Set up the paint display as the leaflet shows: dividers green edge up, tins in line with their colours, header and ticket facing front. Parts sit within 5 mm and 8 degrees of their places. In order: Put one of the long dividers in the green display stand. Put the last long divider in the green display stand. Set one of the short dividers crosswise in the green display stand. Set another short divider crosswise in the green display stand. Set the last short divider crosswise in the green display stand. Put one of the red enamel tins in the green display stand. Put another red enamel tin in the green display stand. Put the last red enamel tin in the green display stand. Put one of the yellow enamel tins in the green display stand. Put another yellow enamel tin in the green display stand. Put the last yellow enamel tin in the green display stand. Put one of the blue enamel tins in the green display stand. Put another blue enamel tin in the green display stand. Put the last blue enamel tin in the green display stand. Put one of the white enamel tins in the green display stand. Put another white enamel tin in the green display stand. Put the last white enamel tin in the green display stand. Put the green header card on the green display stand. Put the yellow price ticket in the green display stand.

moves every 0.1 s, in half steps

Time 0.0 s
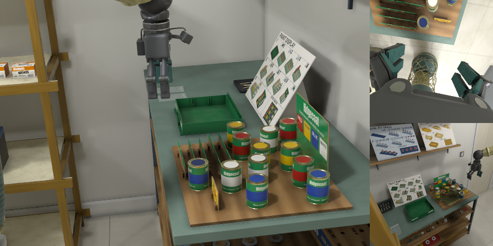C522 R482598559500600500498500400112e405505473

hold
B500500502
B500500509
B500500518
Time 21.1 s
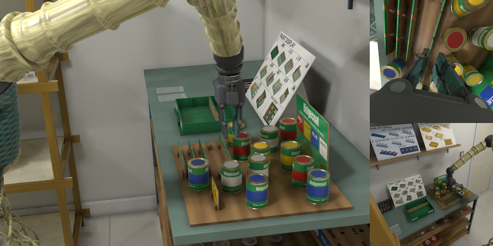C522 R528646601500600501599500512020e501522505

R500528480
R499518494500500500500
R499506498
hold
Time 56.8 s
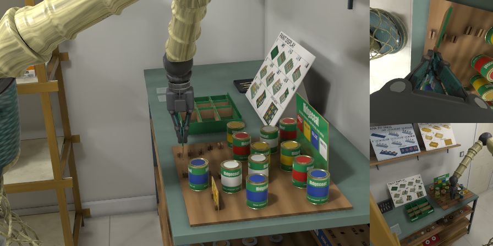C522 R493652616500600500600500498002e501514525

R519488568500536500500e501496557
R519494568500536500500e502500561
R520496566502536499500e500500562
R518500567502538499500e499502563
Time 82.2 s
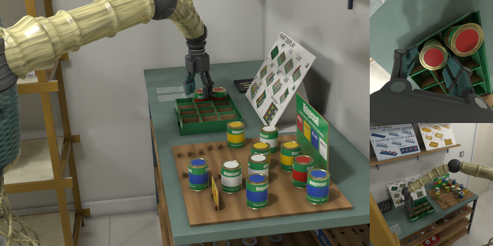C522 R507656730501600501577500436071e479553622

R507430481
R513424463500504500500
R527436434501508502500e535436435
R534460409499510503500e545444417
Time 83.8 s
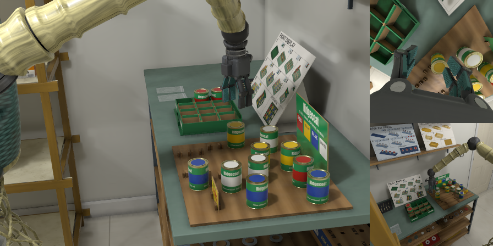C522 R538641651501600501555500416071e502520558

R539500395498512501500e509494416
R540498397500512500500
R539498395500512500500
R539498395498512501500e501498418
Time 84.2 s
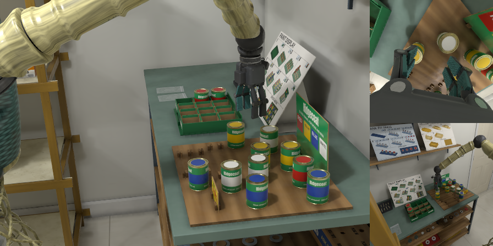C522 R547641629501600501547501412071e503518539

R539498395498512501500e501504418
R541500394498512501500e496504418
R541500394500512500500e494502421
R540500397500512500500e492504422
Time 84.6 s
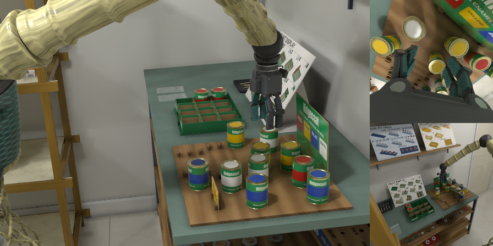C522 R555641609500600501540501408071e503519521

R539498395498512501500e492508422
R539498395497512499500e489510426
R538502398497512499500e489514430
R535506401498510501500
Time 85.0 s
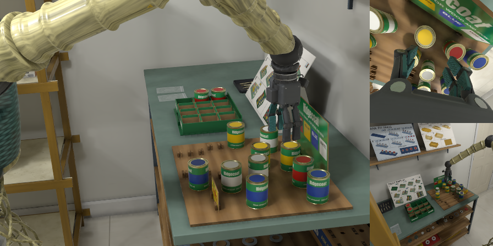C522 R565641584500600501531501405071e501522504

R532512414500510500500
R527518430500508500500
R516524455
R509526476497502499500
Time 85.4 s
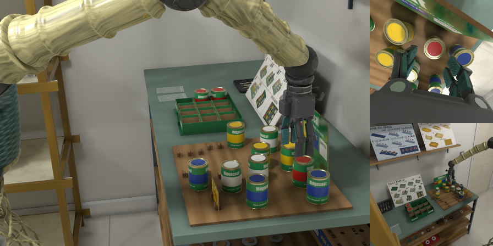C522 R570646571500600501526501404071e499525495

R503516492e504510498
hold
hold
hold
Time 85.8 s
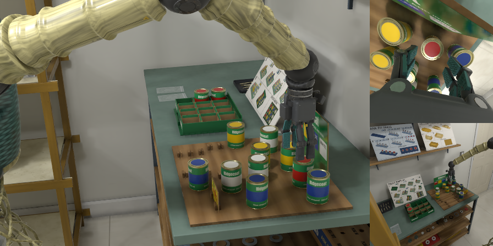C522 R570647570500600500526500403071e500527495

R500520504
R503542505
R504550505
R504540505
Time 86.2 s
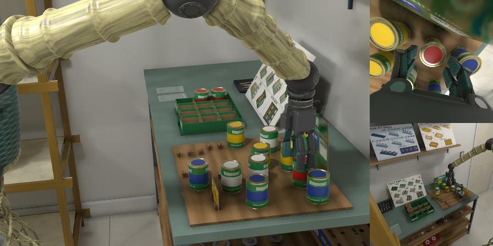C522 R571655571500600500526500403071e502530498

R500522504
R496506502
hold
hold
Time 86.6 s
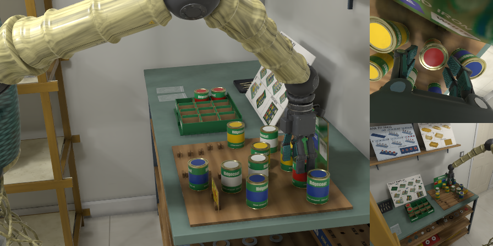C522 R571658571500600500526500403071e503531500

R500498500500500500472
hold
hold
hold
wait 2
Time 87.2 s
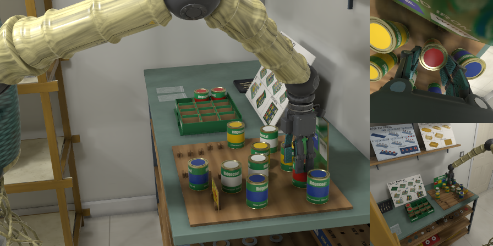C522 R571658571500600500526500403056e503531500

R498478501e495496489
R498454501e488482484
R498426501e482470480
R496408506e479462479
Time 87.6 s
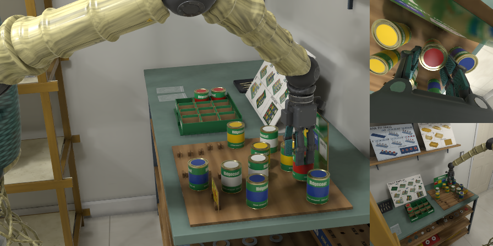C522 R571649571500600501526501403056e501527497

R486410527499498498500e481460493
R476426551499496498500e489462514
R462460578498492501500
R454484595500490500500
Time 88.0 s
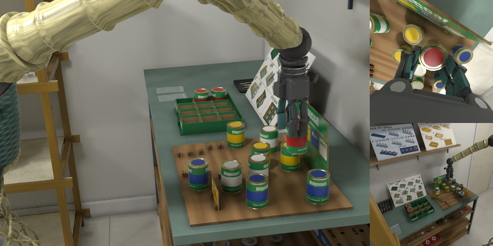C522 R567634580501600500529500404056e498520500

R449498602500488500500e510482564
R447498603500488500500e510488564
R447498603500488500500
R447498603502488499500
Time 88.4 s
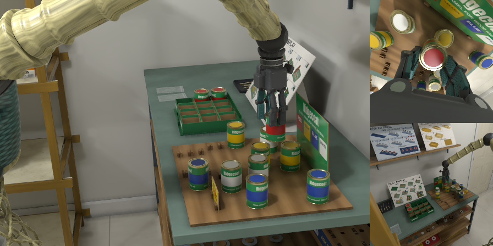C522 R555635602501600499537499407056e500516515

R449496602503488501500e505490571
R448496600501488502500e505496571
R449496602500488500500e503496576
R449498602502488499500e502496579
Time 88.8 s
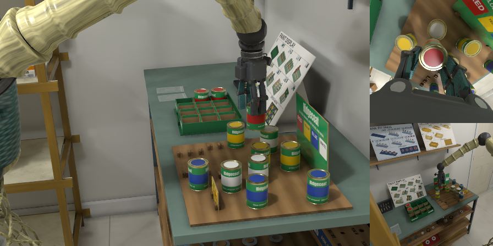C522 R545635621500600500544500410056e501514531

R449498602502490499500e499496578
R447496603502490499500e496498581
R449498602500488500500e493502583
R449498602500488500500e492504581
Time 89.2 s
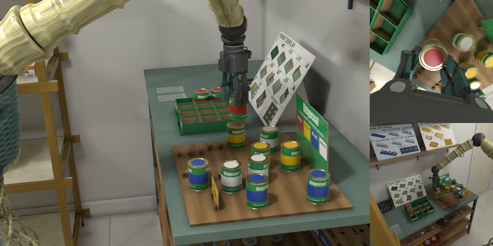C522 R533635646500600500553500415056e500513549

R449498602502488499500e490506582
R449496602502488499500e487506581
R448498600502488499500e484508583
R449498602502488499500e482512584
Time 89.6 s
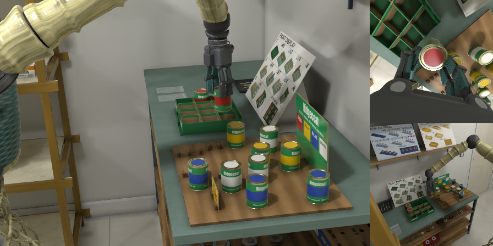C522 R523635664500600500559500419056e497515567

R449498602500488500500e480516585
R449498602500488500500e478518584
R449498602502490499500e476520580
R447498603502490499500
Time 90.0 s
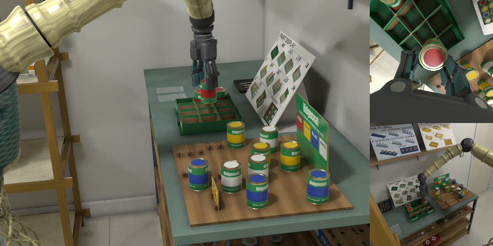C522 R511635689500600500567500425056e492519586

R449496599502488499500
R450498601502488499500e469528579
R450498601502488499500e467532580
R450500596500488500500e463534577
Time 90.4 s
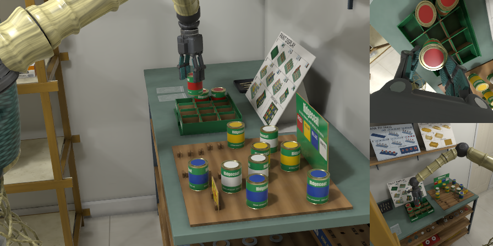C522 R501635708500600500572500431056e485525603

R455498588502490499500e464530570
R463502571502492499500e469528557
R476510547502494499500
R484518527
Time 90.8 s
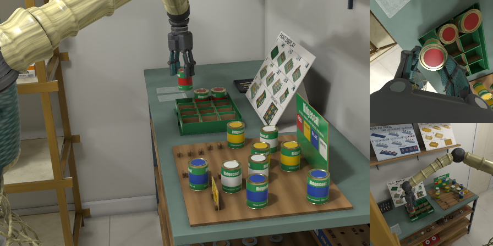C522 R492636726500600500577500436056e478532616

R494512512
hold
hold
hold
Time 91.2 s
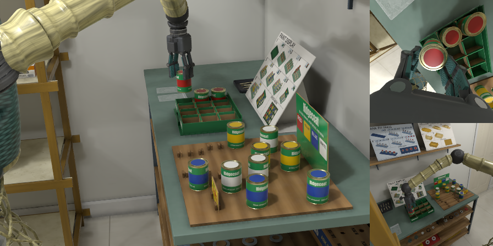C522 R491638728500600500577500437056e477533618

R500498500
hold
hold
R500498500
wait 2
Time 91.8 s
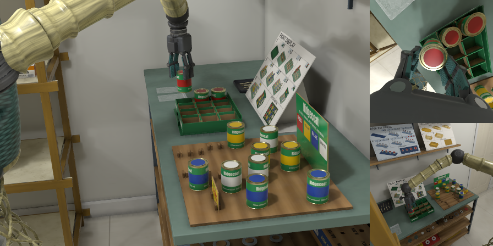C522 R491638728500600500577500437056e477533618

hold
R499512498
R499530498498498501500
R499544498
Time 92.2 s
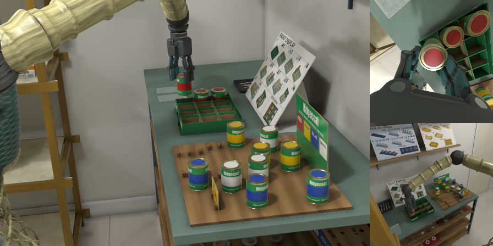C522 R491642728500600499578500437056e477535619

R500550500
R500556500e506538508
R497556499
R499552498
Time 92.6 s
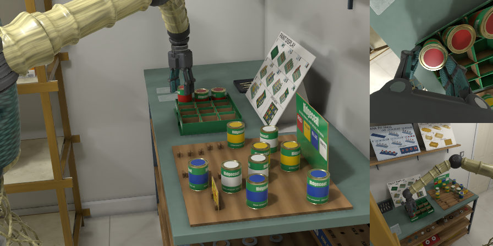C522 R491653728500600499578500437056e478543621

R500542500
R498522501
hold
hold
hold
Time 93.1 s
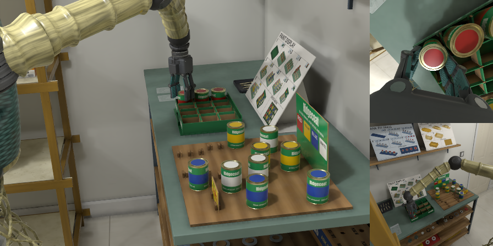C522 R491658728500600500578500437056e478546622

R498502501500500500515
hold
hold
hold
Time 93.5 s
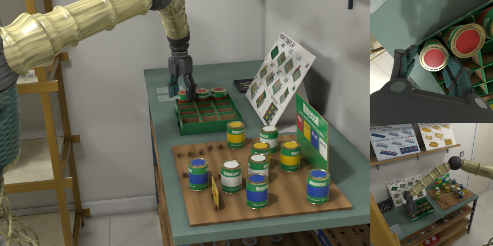C522 R491659728500600500578500437071e478546622

R499500498
hold
hold
hold
R500478500
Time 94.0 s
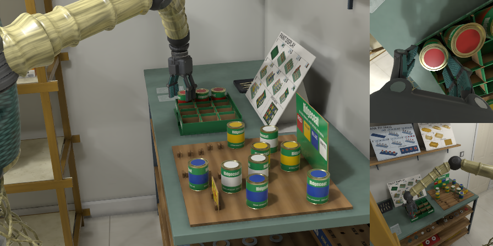C522 R491659728500600500578500437071e478546622

R501454497
R508430485e511456473
R517422465
R529436435
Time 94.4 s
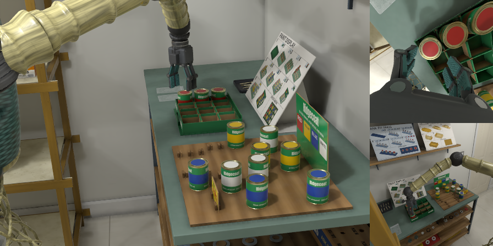C522 R493646724500600500578499437071e480537616

R540460411e540446421
R546482401e545462412
R549494397e543468413
R548500396e539472413
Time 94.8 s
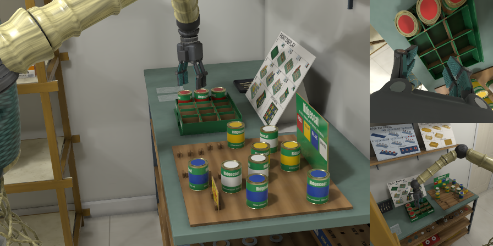C522 R502641704501600500578500437071e489527599

R546498396e536474412
R545500395e534480413
R548498396e530480413
R548500396e527484412
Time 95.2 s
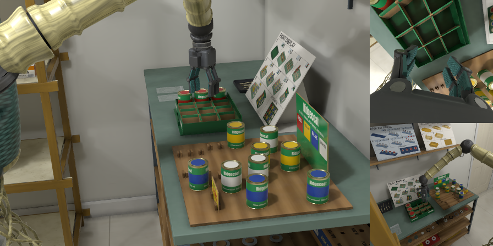C522 R512641682501600500578500437071e496522580

R545500399501500502500
R545500399
R545500399e517492414
R545502399e516496413
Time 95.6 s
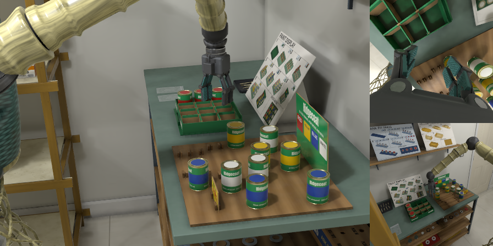C522 R523641660500600501578501437071e501519560

R544506402e514502418
R538512416e511504430
R529520431e510510447
R521526455e507512468
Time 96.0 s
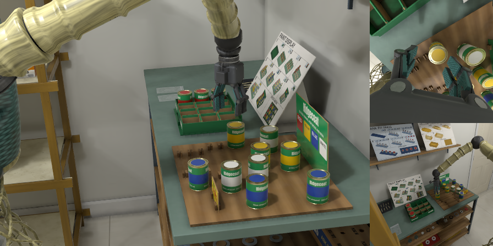C522 R531644641500600501578501437071e504520544

R511526477e506514488
R502518490
hold
hold
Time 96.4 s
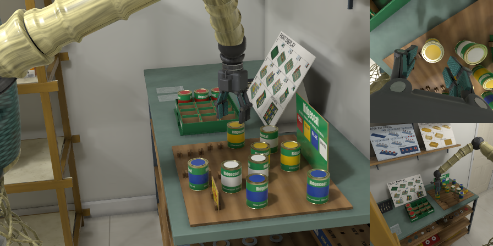C522 R533648638500600501578501437071e504522543

hold
hold
hold
R500520500
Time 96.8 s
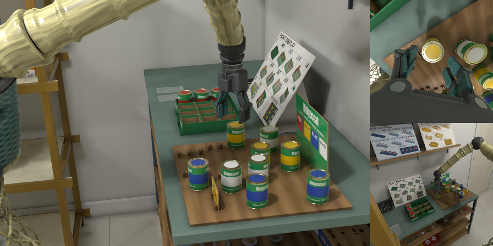C522 R533648638500600501578500437071e504522543

R500542500
R500550500
R500542500499500498500e508522512
R497524499e505514506
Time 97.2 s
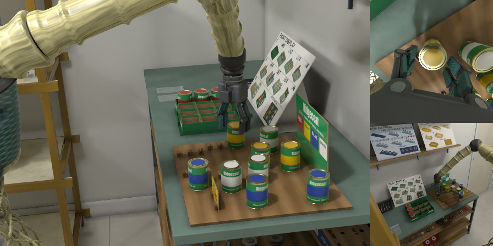C522 R533658638500600500578500437071e506526546

R498506501
hold
hold
R500500500500500500472
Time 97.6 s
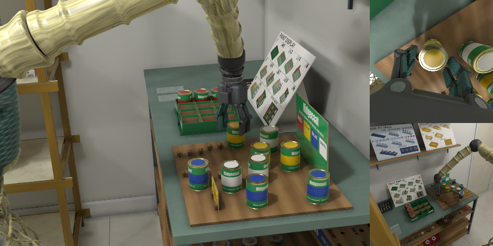C522 R533658638501600500578500437071e506527546

hold
hold
hold
hold
hold
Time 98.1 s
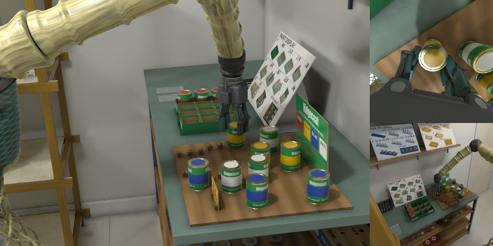C522 R533658638501600500578500437056e506527546

R498478501
R498456501
R498428505
R497412512e485462483
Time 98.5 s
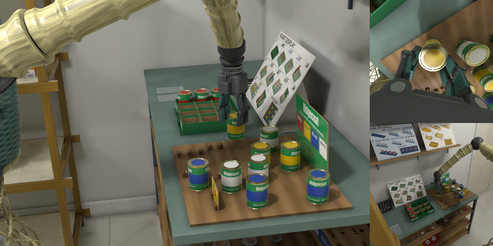C522 R533647638501600500578500437056e504522544

R496416539e487470506
R495432569e487480539
R493458594e489494570
R490478606e492508586
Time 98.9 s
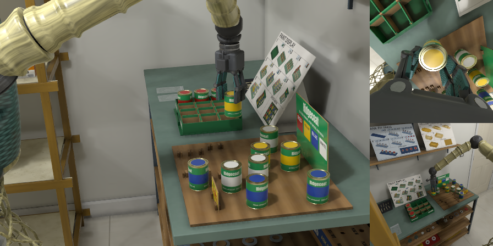C522 R532635651500600500578500437056e502518551

R489492607e492516590
R490498606e488520592
R490500606e485526591
R491498608e483528590
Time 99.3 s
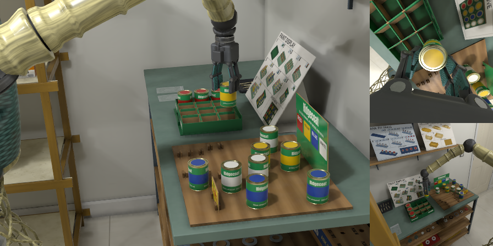C522 R529635674500600500578500437056e499522571

R490498606e480530589
R490498606e477534588
R489500603e475538587
R490502600
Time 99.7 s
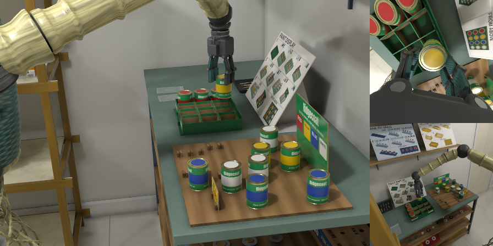C522 R527635699500600499578500437056e494530591

R493504588
R495506573
R496510553
R497510535
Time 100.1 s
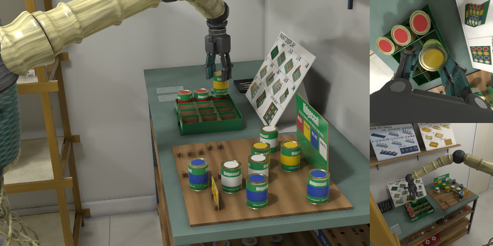C522 R526637714500600500578500437056e488538606

R498508514
hold
hold
hold
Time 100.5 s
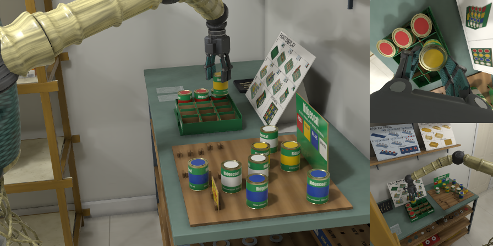C522 R525638715500600500578500437056e487540608

hold
hold
R501512502
R502530504
R502546504e504534509
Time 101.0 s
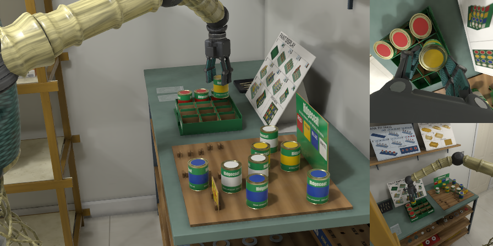C522 R526641715500600500578500437056e487542609

R501552502e506536508
R500554500e504534505
R499554498
R499552498
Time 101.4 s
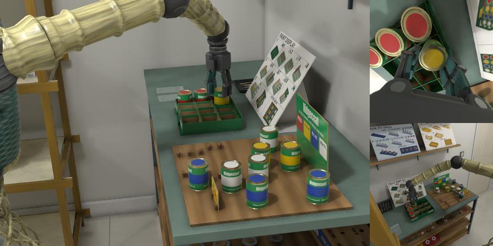C522 R526653715500600500578500437056e488550610

R498544501
R500522500
R499506498
hold
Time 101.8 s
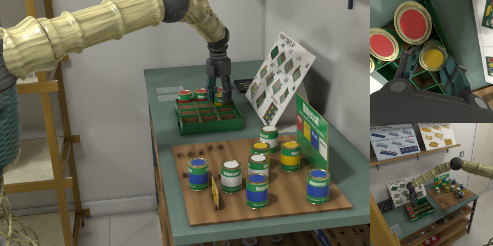C522 R526659715500600500578500437056e488553611

hold
R498502501500500500515
hold
hold
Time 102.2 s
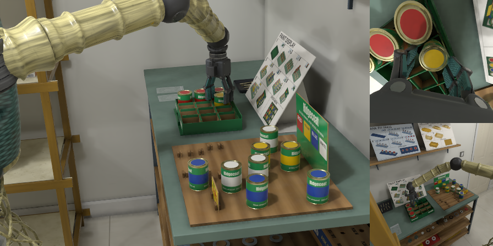C522 R526659715500600500578500437071e488553612

hold
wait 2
R500478500
R498456496
R490442474
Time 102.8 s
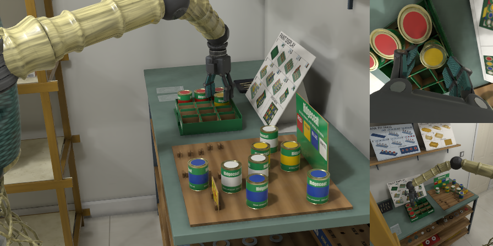C522 R526655715500600500578500437071e488550611

R482442447e524432442
R474460422500498500500
R472482403499496503500
R479496390499496503500
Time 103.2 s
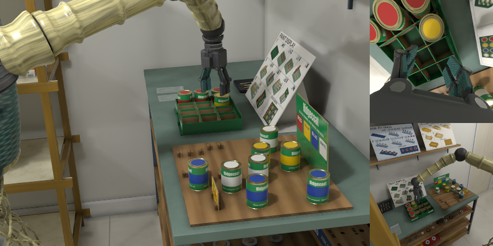C522 R521647700501600501579500438071e493535596

R492500389498496501500e529454407
R502500386498496501500e528464405
R511500387499494503500e525470404
R519500389e522476406
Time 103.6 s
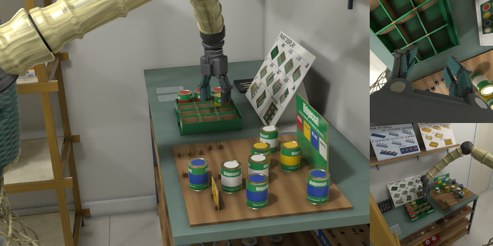C522 R521646676501600501581500441071e499526576

R521500390498496501500e520480407
R525500389498496501500e517484406
R528498391500496500500e513486405
R531500392498496501500e511492406
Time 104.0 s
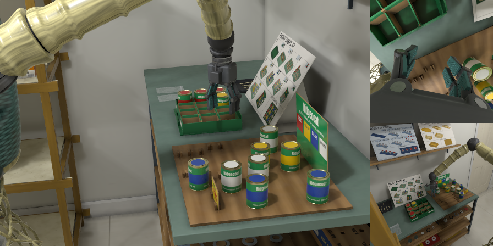C522 R527647653501600501582500443071e503522555

R532498394498496501500e509494407
R535500395498496501500e507498406
R533500396500496500500e503500408
R535500395498496501500e501506409
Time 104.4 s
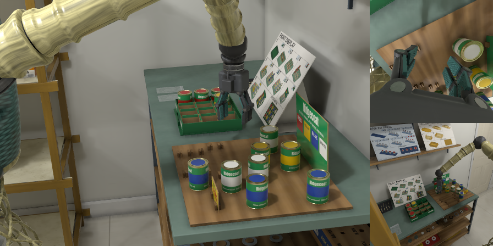C522 R534647630501600501584500446071e504521535

R537498396498496501500
R536500399498496501500
R536500403500496500500e492510413
R531500415e493514424
